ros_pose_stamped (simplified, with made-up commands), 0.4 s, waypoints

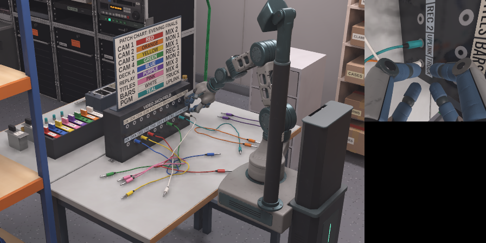R 618 -236 980, 68 3 -73, 54 -68 48, 27, tips 0 -23 158, 23 0 158, 0 23 158, -23 0 157. Base. Camera -863 1605 2016, 58 -69 -43, -77 -64 0
pose: {position: {x: 0.6180, y: -0.2358, z: 0.9800}, orientation: {x: 0.852, y: 0.374, z: 0.342, w: 0.134}}
gripper: {position: 0.0269}
thumb: {thumb_x: 0.0000, thumb_y: -0.0227, thumb_z: 0.1580}
index: {index_x: 0.0231, index_y: 0.0000, index_z: 0.1578}
middle: {middle_x: 0.0000, middle_y: 0.0232, middle_z: 0.1579}
ring: {ring_x: -0.0227, ring_y: 0.0000, ring_z: 0.1573}
base: {forward: 0.0000, left: 0.0000, turn_left: 0.000}

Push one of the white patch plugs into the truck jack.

pose: {position: {x: 0.6267, y: -0.2338, z: 0.9560}, orientation: {x: 0.851, y: 0.370, z: 0.347, w: 0.138}}
gripper: {position: 0.0270}
thumb: {thumb_x: 0.0000, thumb_y: -0.0233, thumb_z: 0.1578}
index: {index_x: 0.0236, index_y: 0.0000, index_z: 0.1579}
middle: {middle_x: 0.0000, middle_y: 0.0231, middle_z: 0.1579}
ring: {ring_x: -0.0228, ring_y: 0.0000, ring_z: 0.1572}
base: {forward: 0.0001, left: 0.0000, turn_left: 0.000}
